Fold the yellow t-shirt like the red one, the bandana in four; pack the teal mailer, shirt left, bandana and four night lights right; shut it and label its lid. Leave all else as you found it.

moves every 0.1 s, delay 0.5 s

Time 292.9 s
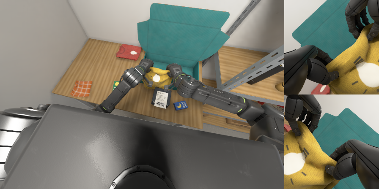C565 R540616341494589545487455588005t513533603i517551605m503551605r490548603l477547592e613583265 L513616348521589540459545421006t514468603i518449605m503449605r489452603l476453592e440620270

R507517527495500499500 L507517527495500503500e504485528
R506518527495500499500 L505518527496500502500e504485527
R506519526496500499500 L505519526496500502500e507487522
R506519525497500499500 L505520525497500501500e507487521
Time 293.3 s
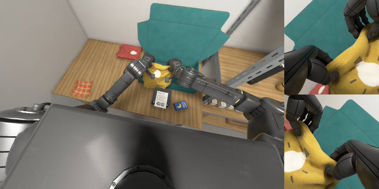C565 R542618352495592540487460591005t513533603i517551605m503551605r490548603l477547592e610582270 L515619358518592536459540418006t514468604i518449605m503449605r489453603l476453592e442617281

R506520524497501499500 L506520524497500501500e507485522
R505519521497501499500 L505519521497500501500e507487519
R504517517497500500500 L503517518
R503513512 L502513512499500501500
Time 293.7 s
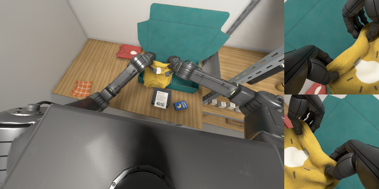C565 R545625361495594534486466593005t513533603i517551605m503551605r490548603l477547592e607580276 L518625368515594530458534416006t514468604i518449605m503450604r489453603l476453592e444612290

R502508508499500500500 L501509508499500501500
L501504503
hold
R499500499
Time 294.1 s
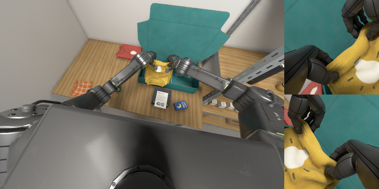C565 R547632370496595530486470595005t513533603i517551605m503551605r490548602l477547592e602581280 L520631376514596526457529415006t514468604i518449605m503450604r489453603l476453592e447608297

hold
hold
hold
hold
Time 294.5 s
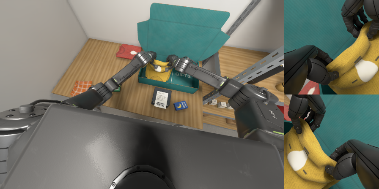C565 R548635373496596528486472595005t513533603i517551605m503551604r490548602l477547592e600581282 L521635380512596524457527414006t514468604i518449605m503450604r489453603l476453592e449606299

R500502499e499503501 L499503499e500502501
R500510499e499510501 L499510499e500509501
R499518499e499518501 L499518499e501518501
R499523499e499524502 L499523499e501524501
R499522499e499523501 L500522499e501523501
R500515499e499516501 L500515499e501516501
hold
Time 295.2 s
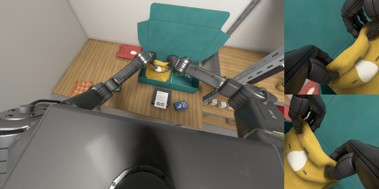C565 R548636373496596528486472595005t513533603i517551605m503551604r490548602l477547592e600581282 L521636380512596524457527414006t514468604i518449605m503450604r489453603l476453592e449606299

L499501499
hold
hold
hold
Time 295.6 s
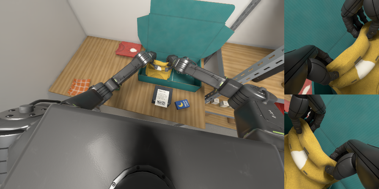C565 R548636373496596528486472595005t513533603i517551605m503551604r490548602l477547592e600581282 L521636380512596524457527414006t514468604i518449605m503450604r489453603l476453592e449605299

hold
R499499499
R499499500 L500499500
R500500502499500500500 L500500502
R501502506 L501502506499500500500
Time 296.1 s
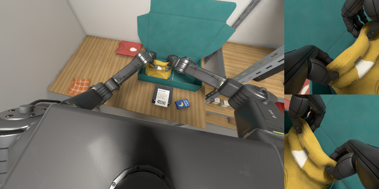C565 R548635373496596528486472595005t513533603i517551605m503551604r490548602l477547592e600581282 L521636380512596524457527414006t514468604i518449605m503450604r489453603l476453592e449606299

R502504511498500500500 L503504510499500501500
R503505514497500500500 L504505514498500501500
R503506516497500500500 L504505516498500502500
R504506516497500499500 L504506516497500502500
R504507516497500499500 L504507516
R504507516497500499500 L504507516498500501500
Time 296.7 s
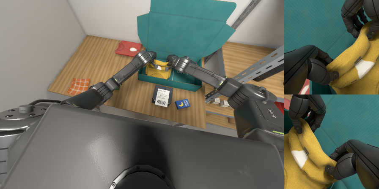C565 R548636374496596527486473595005t513533603i517551605m503551604r490548602l477547592e599581283 L521636381512596524457527414006t514468604i518449605m503450604r489453603l476453592e450606300

R503508516497500500500 L504508516498500501500
R503508516497500500500 L503508516497500501500
R503509515497500499500 L503509514497500502500
R503508512497500499500 L502508512
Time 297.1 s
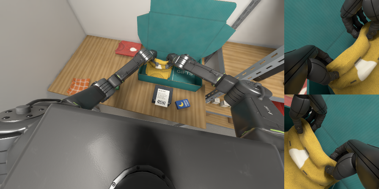C565 R549638379496597524486476596005t513533603i517551605m503551604r490548602l477547592e596580287 L522638386511597521456524413006t514468604i518449605m503450604r489453603l476453592e454603303

R502506509 L502505509499500501500
R501502506 L501503505
R500501502
hold
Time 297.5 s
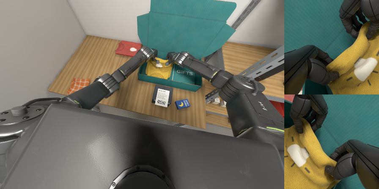C565 R550641385497598520486480597005t513533603i517551605m503551604r490548602l477547592e590579291 L524641392509598518456521413006t514468604i518449605m503450604r489453603l476453592e460598307

L499499499500500500500
hold
hold
R500500500 L500500501
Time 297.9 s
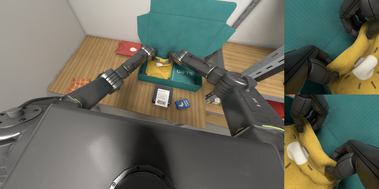C565 R551644389497598517486483597005t513533603i517551605m503550604r490548602l477547592e585578294 L525644395508598516456518412006t514468604i518449605m503450604r489453603l476453592e464594309

R501502502 L501501503499500500500
R501504504500501500500 L502503504
R501506505 L502506505
R500508505499501499500 L501507505499500500500
R501508504 L501508504499500501500
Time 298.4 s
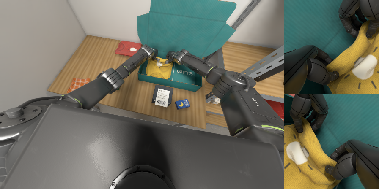C565 R551644389497598517486483597005t513533603i517551605m503550604r490548602l477547592e585578294 L525644396508598516456518412006t514468604i518449605m503450604r489453603l476453592e465593309

R500508502499500499500 L500507502499500501500
R500506501499500500500 L500506500499500501500
R499504499 L499504499
L498501498
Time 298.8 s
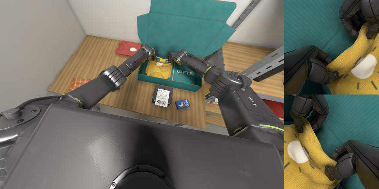C565 R552646391497598517486483598005t513533603i517551605m503550604r490548602l477547592e582579295 L526646398508599515456517412006t514468604i518449605m503450604r489453603l476453592e468590311

R499500498
hold
hold
hold
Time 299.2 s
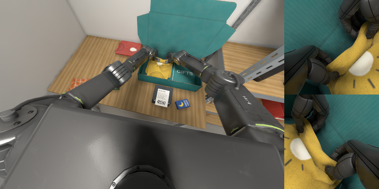C565 R552649392498599516486484598005t513533603i517551605m503550604r490548602l477547592e578579297 L526649399507599514455515412006t514468604i518449605m503450604r489453603l476453592e474585312

hold
hold
R499498497
hold
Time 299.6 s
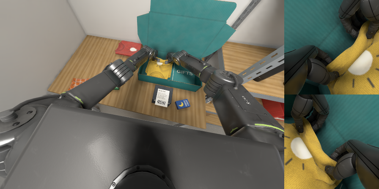C565 R552649393498599515486484598005t513533603i517551605m503550604r490548602l477547592e577580297 L526649399507599513455515412006t514468604i518449605m503450604r489453603l476453592e476583313

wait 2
R499499497t501515494i500490497r500499500l500501500 Lt501483493i499510497m500504499l500499500
R499499496t500506498i501496499m500500499r500503500l500505500 L498498496t500492497i499505499m501500500r500497500l500495500
Rt500494501i501503500m500505501r500507500l500506500 L498497496t499505500i499497500m500495501r500493500l500492500
R499498496t499488501i500507500m500507501r500507499l500509500 L498497495t498511501i500494500m500493501r501491499l500490500
R499497497t499488501i500507500m500506501r500508500l500507500 L499496496t499511501i500494500m500493500r500492499
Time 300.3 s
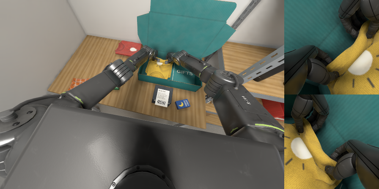C565 R552649392498599515486484598005t513533603i517551605m503550604r490548602l477547592e577580297 L526649399507599513455515412006t514468604i518449605m503450604r489453603l476453592e476583313

R499496497t499491501r500505500l500506500 L498496497t499508501i500495500m500496500r500495500l500495500e495499503
R500494498501500500500t500497501i500501500m500501500 L498494498501500499500t500503500i500498500e492499503
R500493497502500500500 L498493498502500499500e488502503
R500490497503500500500 L498489497503500498500t500499500i500501500e483508501
R499486496505501501500t500501500 L497486495504500498500t500499500e478512499
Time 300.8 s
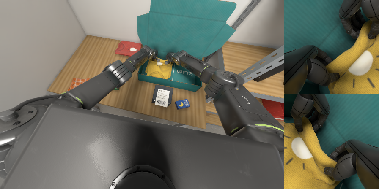C565 R552649392498599515486484598015t513528604i518554605m503555605r490553602l476554592e578580297 L526649399507599513455515412015t513473604i518446605m503445605r489447602l476445592e475585312

R500483495506501501500 L496483494506500497500
R500482494507501501500 L496482494507500497500
R501482494507501501500 L496481494507501496500m500501500
R500482493507501501500 L496481494506501496500
